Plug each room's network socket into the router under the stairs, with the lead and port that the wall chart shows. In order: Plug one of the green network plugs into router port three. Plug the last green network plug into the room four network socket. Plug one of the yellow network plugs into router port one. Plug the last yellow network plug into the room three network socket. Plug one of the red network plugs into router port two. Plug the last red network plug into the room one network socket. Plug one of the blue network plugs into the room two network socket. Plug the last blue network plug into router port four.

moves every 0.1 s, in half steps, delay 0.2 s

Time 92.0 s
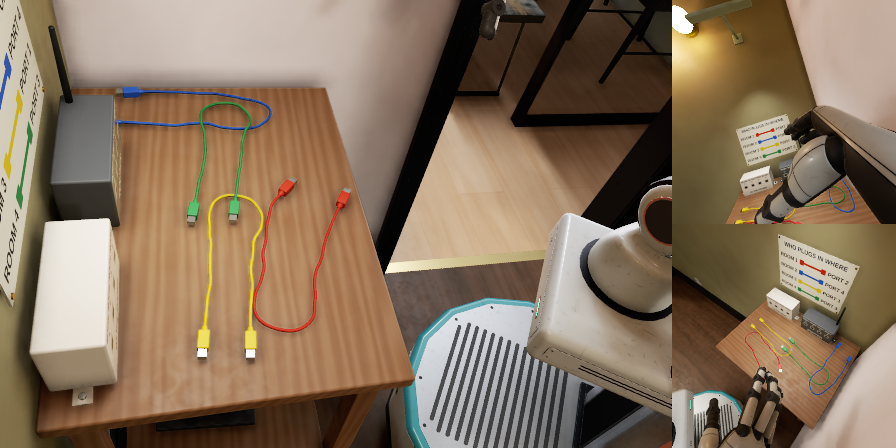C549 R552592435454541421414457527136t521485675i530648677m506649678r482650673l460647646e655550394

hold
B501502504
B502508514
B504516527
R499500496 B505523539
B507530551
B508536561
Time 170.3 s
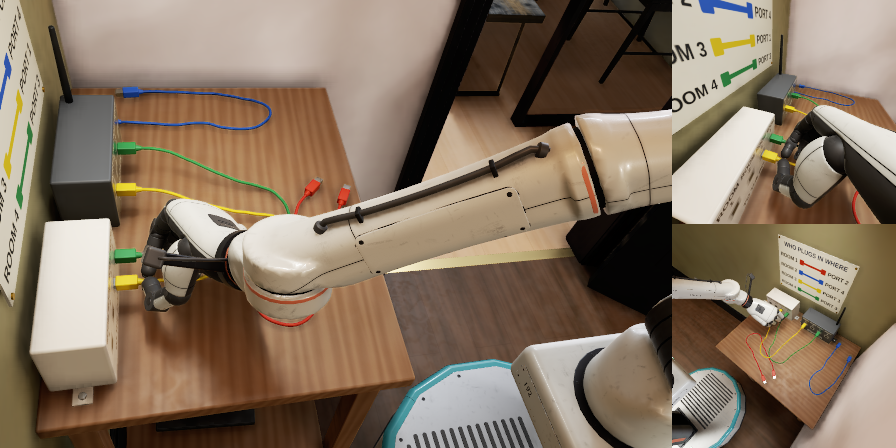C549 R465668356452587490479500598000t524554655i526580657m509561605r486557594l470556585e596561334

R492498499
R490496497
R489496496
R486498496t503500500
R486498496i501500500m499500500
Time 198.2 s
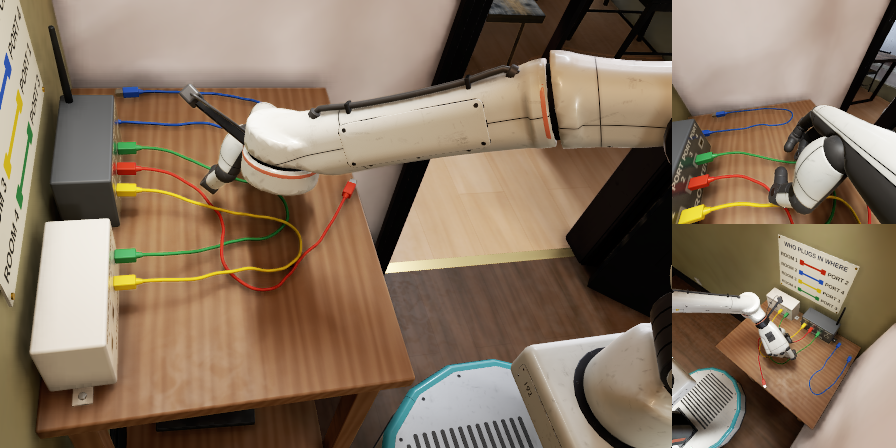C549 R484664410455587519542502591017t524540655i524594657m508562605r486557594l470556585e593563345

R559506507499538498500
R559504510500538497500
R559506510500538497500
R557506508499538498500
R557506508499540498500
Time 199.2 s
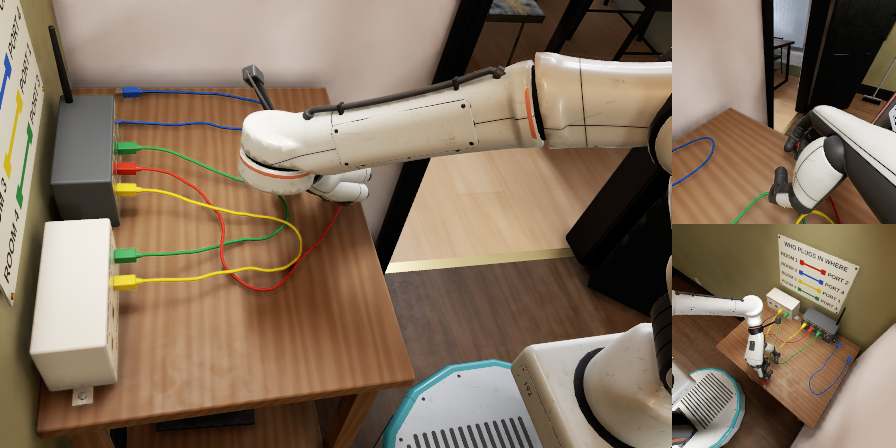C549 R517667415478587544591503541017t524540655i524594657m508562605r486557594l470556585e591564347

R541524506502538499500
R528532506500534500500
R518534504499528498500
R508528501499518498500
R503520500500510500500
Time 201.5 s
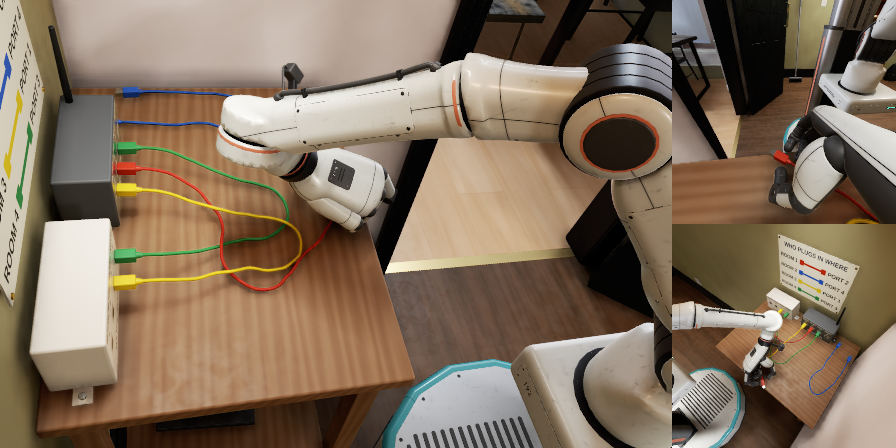C549 R533678417509587549598502479017t524540655i524595657m508562605r486557594l470556585e580575356

hold
R503498500
R504498502
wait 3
R502506499t500505500i501494499
R502512499
R502510499i501494500
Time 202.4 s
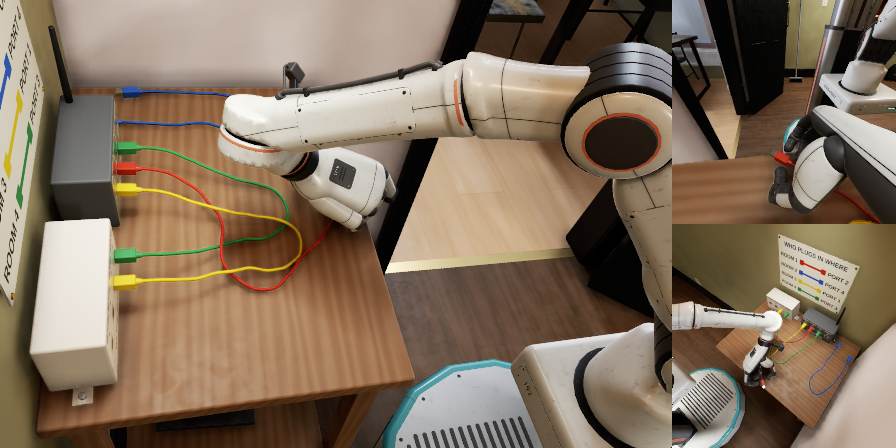C549 R533678417508587549598503479017t524540655i524594657m508562605r486557594l470556585e580575356

R502506499i500495500
Rt500501500i500495500
Rt500502500i500495500
Rt500503500i500495500
R501502502t500504500i500495500
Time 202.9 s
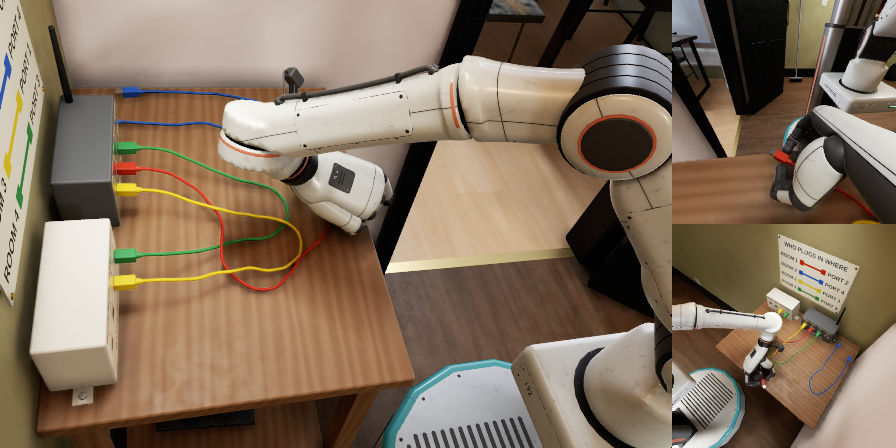C549 R534680417509587549598502479008t524545655i525587656m508562605r486557594l470556585e580576357

Rt500504500i500495500
Rt500499500i500500501
Rt501504497i501495497m500500499r500500498l500500498
Rt501510495i502490494m500500496r500500496l500500496
Rt502515493i503486492m500500495r500500496l501501496
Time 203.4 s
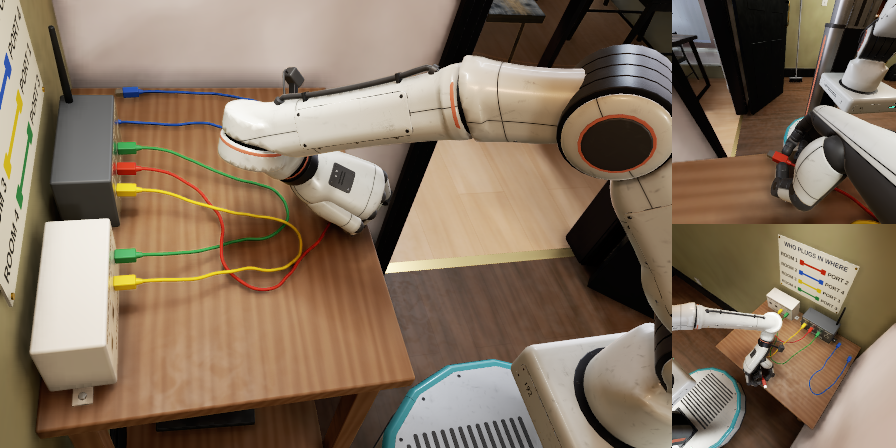C549 R534680417509587549598502479003t524547655i526583657m509561605r486557594l470556585e580576357

Rt501512495i502489494m500500495r500500496l501501496
Rt502512495i502488494m500500496r500500496l501501496
Rt501508497i501491496m500500496r500500496
Rt501509497m500500496r500501496l500501497
Rt502511496i502489495m500500496r499501496l500501497
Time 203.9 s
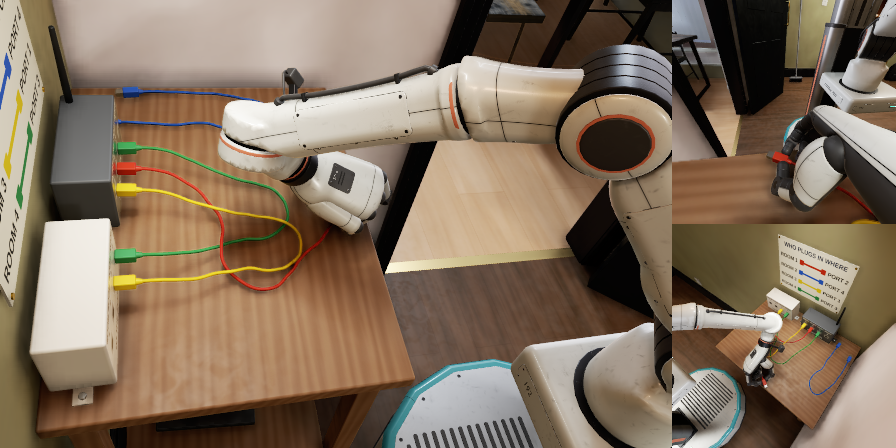C549 R534680417509587549598502479001t524550653i526581655m509562598r486557588l470557579e579576357

Rt502512495i502488494m501500496r499501496l500501497
Rt502513494i502487493m501500496r499501496l500501497
R502498499t502515494i502485493m500501497
R499494496500498500500m500501497r500502498l500501498
R497484492500494500500t502513495i503487494m500502498
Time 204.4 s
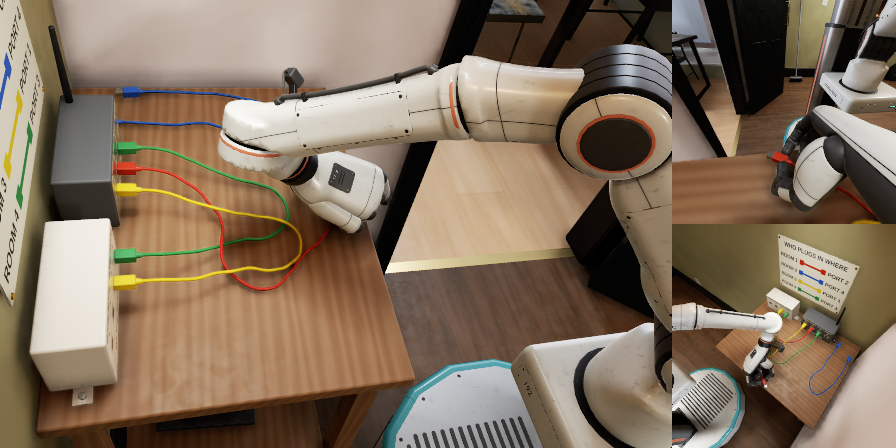C549 R534680417509587549598502479001t524550653i526581655m510562591r486558581l469558574e580576357

R493470485500488500500t502509497i502491496m500502498r500502498l500501499
R490460480500482500500t501506498i501494497r499502498
R485458471500478500500t502507497i501493496r499502499
R477460462502474499500t502509496i501491495
R473470455502468499500t502510496i502489495
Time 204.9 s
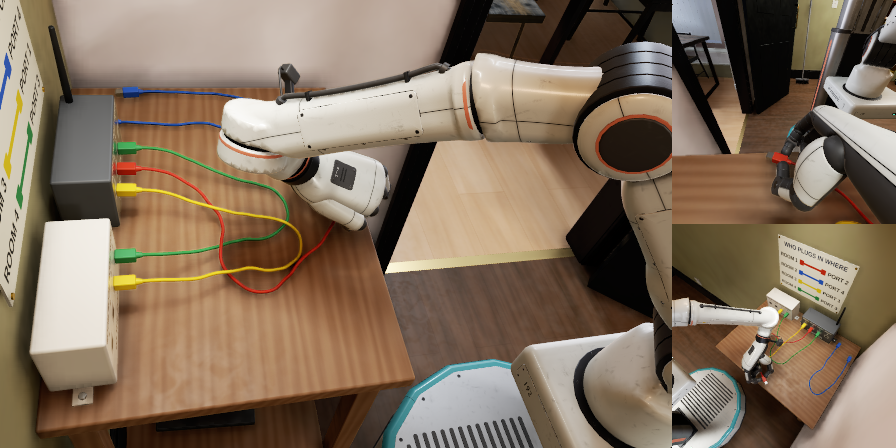C549 R531675414504587549599502488002t524550654i526581656m509564588r486560579l469560572e582572353

R470484450502466499500t502512495i502488494
R468490446502466499500t502514494i502487493
R464492444502464499500t503515493i503485491
R464492444500464500500i503485492
R465494446500464500500
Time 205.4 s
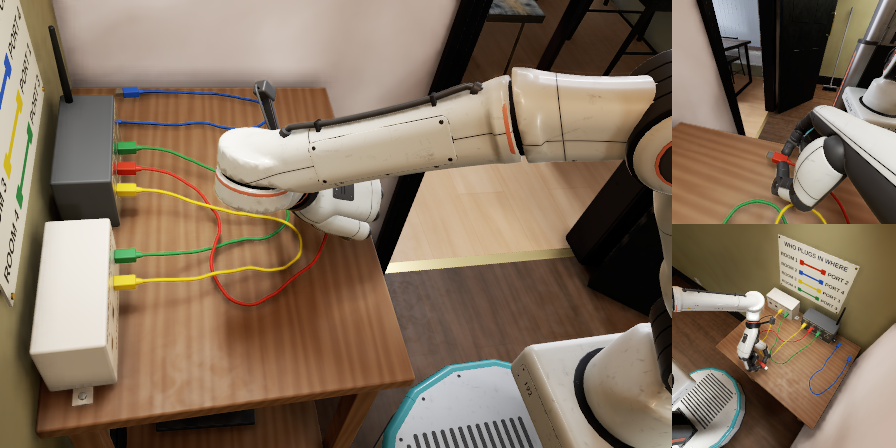C549 R523668402491587549599501517002t524550654i526581656m509564588r485561579l468560572e587567344

R466492448500464500500
R466494448500464500500t502513495i502487493
R465492446500464500500t502514494i503486492
R465494446500464500500i503487493
R463492447500464500500i503486492
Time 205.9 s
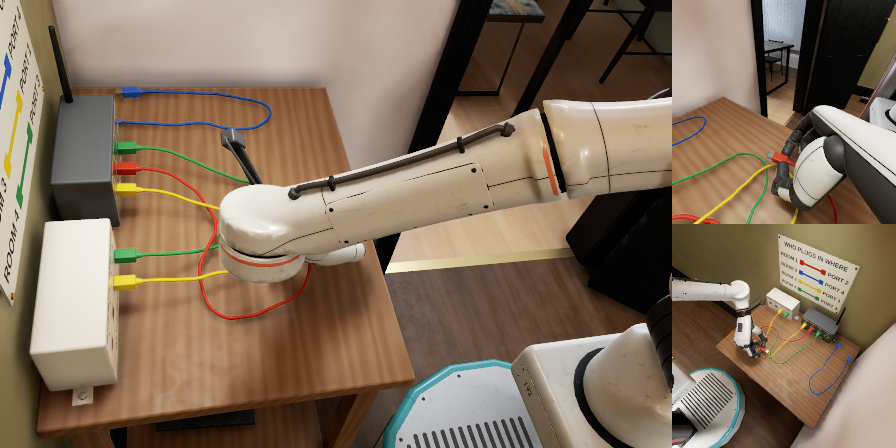C549 R510667385474586543585500553002t524550654i526581656m509564588r485561579l468560572e592563335

R465492449500464500500t502512495i502487493
R463494447500464500500t503514494i502486492
R463494447500464500500i503485491
R463492447500462500500
R465492449500462500500i502485491
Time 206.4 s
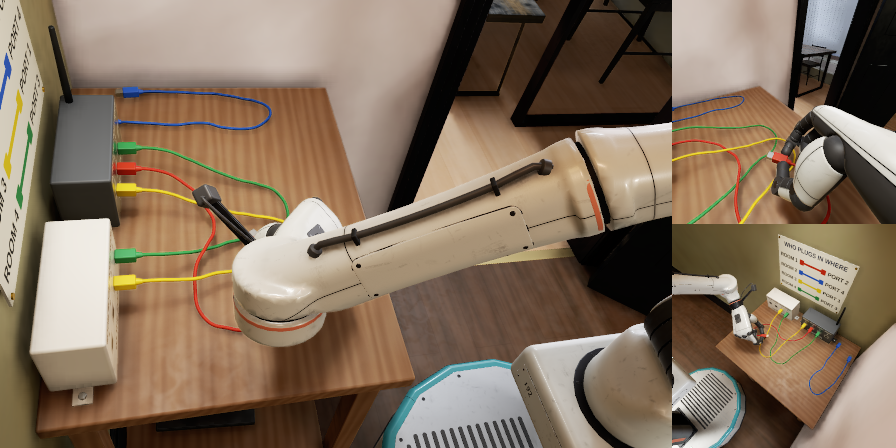C549 R500665372463586534565498576002t524550654i526581656m509564588r485561579l468560572e595561331

R463492450500464500500
R463492450500464500500
R463492450500462500500
R463494450500464500500
R463494450500464500500
